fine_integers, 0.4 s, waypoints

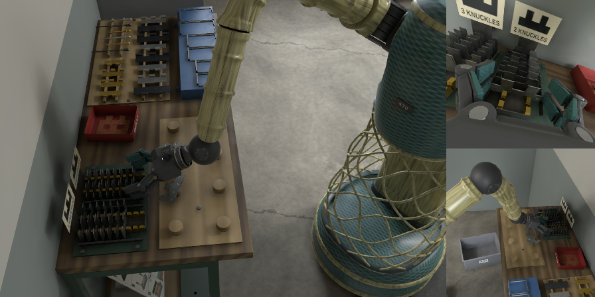R 936 -328 42, 78 -48 -40, -52 -85 1, 99. Camera 1198 470 1038, -40 -54 -74, -80 60 -1
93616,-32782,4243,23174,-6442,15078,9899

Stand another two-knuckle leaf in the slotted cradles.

93636,-32812,4202,23177,-6439,15078,11200
